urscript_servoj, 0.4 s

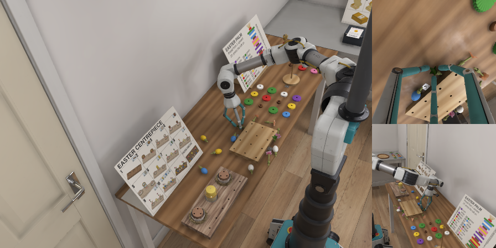R joints 75 44 -100 70 -90 79 12, 520 -277 17, -23 -4 -97, -94 -26 24, 28, tips 0 -20 200, 18 10 200, -18 10 200. Torso joints 400. Base. Camera -103 916 1388, 45 -55 -70, -83 -55 -10
servoj([1.3147, 0.7627, -1.7503, 1.2220, -1.5693, 1.3861, 0.2028])
rq_move(214)
set_thumb([0.000, -0.020, 0.200])
set_index([0.018, 0.010, 0.200])
set_middle([-0.018, 0.010, 0.200])
set_torso([0.400])
set_base([0.000, 0.000, 0.0000])

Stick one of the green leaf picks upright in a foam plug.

rq_move(233)
set_thumb([0.000, -0.013, 0.200])
set_index([0.011, 0.006, 0.200])
set_middle([-0.011, 0.006, 0.200])
set_base([0.000, 0.000, -0.0002])
